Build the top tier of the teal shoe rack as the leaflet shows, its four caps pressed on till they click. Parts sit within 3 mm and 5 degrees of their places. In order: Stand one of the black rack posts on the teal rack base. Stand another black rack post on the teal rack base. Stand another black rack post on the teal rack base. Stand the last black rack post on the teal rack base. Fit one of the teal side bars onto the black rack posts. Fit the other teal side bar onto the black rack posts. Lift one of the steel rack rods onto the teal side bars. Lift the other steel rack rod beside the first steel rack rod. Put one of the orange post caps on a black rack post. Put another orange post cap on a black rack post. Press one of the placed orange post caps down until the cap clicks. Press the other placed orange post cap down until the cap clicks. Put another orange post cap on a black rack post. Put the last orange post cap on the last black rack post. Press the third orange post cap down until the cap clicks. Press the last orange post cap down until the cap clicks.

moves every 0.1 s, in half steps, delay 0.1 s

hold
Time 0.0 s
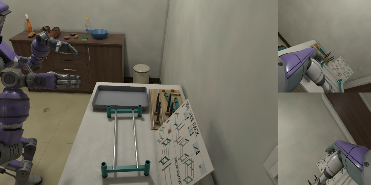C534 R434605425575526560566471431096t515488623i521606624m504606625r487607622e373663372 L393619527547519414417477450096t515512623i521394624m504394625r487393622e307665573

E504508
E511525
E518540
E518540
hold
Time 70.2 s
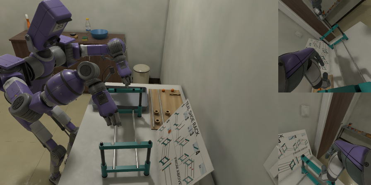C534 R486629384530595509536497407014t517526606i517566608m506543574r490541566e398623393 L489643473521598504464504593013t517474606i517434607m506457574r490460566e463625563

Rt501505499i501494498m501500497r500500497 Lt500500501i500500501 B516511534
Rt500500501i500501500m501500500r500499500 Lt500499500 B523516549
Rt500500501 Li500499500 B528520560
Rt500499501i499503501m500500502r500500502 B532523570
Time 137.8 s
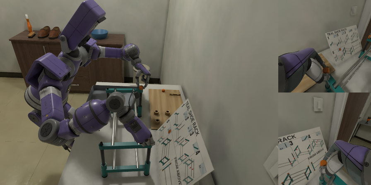C534 R519652382539588526549503413010t516529624i515563625m507545563r489543556e422647384 L511652488486588455404498526009t516470624i515437625m507455563r490457556e483641584

Rt500507498i501493498 Lt500492498i501507498
R500502500t500502500i500498500 Lt500497499i500502499
Rt500499500i500501500 L500502500t500501500i500499500
Rt500499500i500501500 Lt500502500i500499500
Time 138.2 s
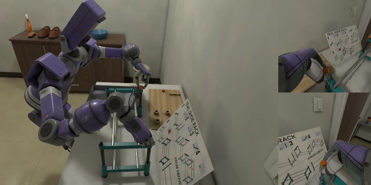C534 R519652382539588526549503413010t516529624i515563625m507545563r489543556e422647384 L511652488486588456404498526010t516470624i515436625m507455563r490457556e483641584

R500502500t500498500i500502500 Lt500502500i500499500
Rt500498500i500502500 Lt500502500i500498500
Rt500497500i500503500 Lt500503500i500497500
Ri500504500m500499504r500499503 Lt500503500i500497500m500501503r500501502
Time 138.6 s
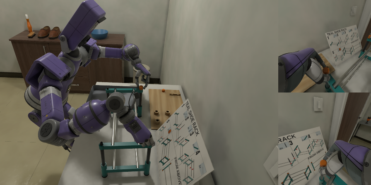C534 R519652382539588526549504413014t516526624i515566625m507545563r489543556e422647384 L511652488486588456404498526014t516473624i515434625m507455563r490457556e483641584

Rm500499506r500499505 Li500497500m500501506r500502506
Rm500500506r500499505 Lr500503507
Rm499500506r501499505 Lm499500506r500502506
Rm499500505r501499505 Lm499500506r500501504
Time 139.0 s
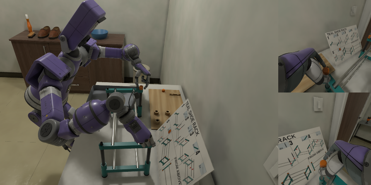C534 R519652382539588526549504413017t515524624i515570625m507544568r489542560e422647384 L511652488486588456404498526017t515476624i515431625m507457568r490459561e483641584

R500496500m500499503r500499504 L500496500m500500502r500500503
R500486500m500500502r500499503 L500486500m500500502
R500478500t500503500i500497500m500500502 L500478500t500498500i500502500m500500502
R498476500t500505500i500495500 L500474500t500496500i500504500
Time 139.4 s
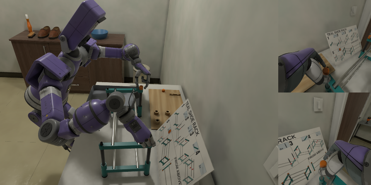C534 R519651382539588526549503413017t515524624i515570626m506543573r490541565e422646384 L511651488486588456404498526018t515476624i515430625m506457572r490460566e483641584

R498478500i500495500 L502478500
R498486500t500504500i500494500 L502486500t499496500i499504500
R500496500t499504500i500494500 Lt500496500i500504500
Ri500494500 L500502500i500505500
